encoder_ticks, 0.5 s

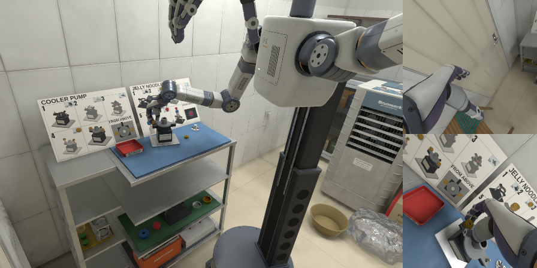R joints 7 19 -3 100 -11 -86 56, 514 -387 139, -1 0 -100, 59 -81 0, 17, tips 17 30 124, 24 62 125, 6 63 124, -10 40 58, -21 40 53. L joints 11 115 19 108 109 -75 25, 442 402 645, 0 0 -100, -100 0 0, 96, tips 15 12 123, 21 -106 124, 4 -106 125, -13 -107 122, -28 -104 102. Torso joints 901. Camera 548 763 676, -22 -86 -47, -97 22 6
2131,2269,2018,3185,1922,1066,2689,17,17,30,124,24,62,125,6,63,124,-10,40,58,-21,40,53,2174,3352,2260,3281,3284,1199,2337,96,15,12,123,21,-106,124,4,-106,125,-13,-107,122,-28,-104,102,901

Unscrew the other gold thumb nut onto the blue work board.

2081,2354,2020,3216,2087,1197,2520,16,17,29,124,24,64,125,6,65,125,-10,40,58,-21,40,53,2172,3352,2259,3280,3283,1200,2335,96,15,12,123,21,-106,124,4,-106,125,-13,-107,122,-28,-104,102,901
